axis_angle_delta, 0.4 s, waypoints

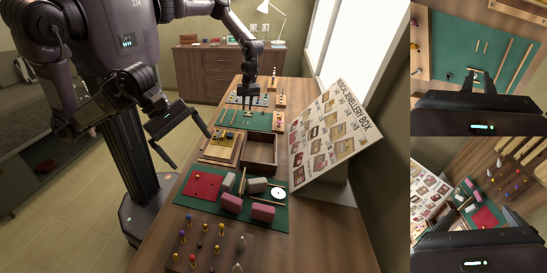R 439 -181 231, 56 7 -82, -36 -88 -32, 110. L 403 389 68, 0 0 -100, -94 -35 0, 21. Base. Camera 674 -489 550, -42 69 -59, 87 49 -5

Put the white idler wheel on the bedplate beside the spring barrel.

right position: 0.0 0.0 -0.1; rotation: 0.06 0.99 -0.12 0.3
left position: 0.0 3.3 -2.1; rotation: 0.04 -0.03 -1.00 9.5
base: -0.1 0.0 0.0
